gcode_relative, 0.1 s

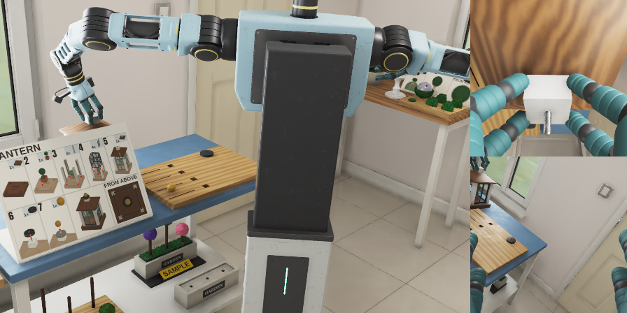R 490 -312 447, 30 95 -13, 88 -22 43, 112, tips 19 -66 131, 19 66 131, -19 66 131, -19 -66 131. L 345 625 243, 24 -24 -94, 71 70 0, 29, tips 19 22 130, 19 -24 131, -19 -24 131, -19 22 131. Base. Camera -1341 139 879, 91 1 -41, 3 -100 5

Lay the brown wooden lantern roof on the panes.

T2 G91 G1 X-0.1 Y0.0 Z-0.6 A0.0 B0.0 C0.0 S14.5
